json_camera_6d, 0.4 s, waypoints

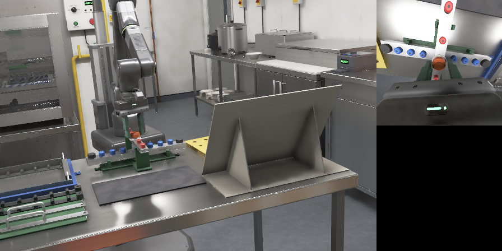R -191 25 1551, 8 96 26, -83 21 -52, 42. Base. Camera 524, -8 -96 -26
{"arm": {"position": [-0.191, 0.025, 1.551], "rotation": [0.551, 0.177, -0.816, -0.831, 0.206, -0.517], "gripper": 0.042}, "base": [0.000, 0.000, 0.000]}

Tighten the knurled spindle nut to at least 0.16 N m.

{"arm": {"position": [-0.191, 0.025, 1.550], "rotation": [0.977, -0.018, -0.214, -0.201, 0.272, -0.941], "gripper": 0.042}, "base": [0.000, 0.000, 0.000]}
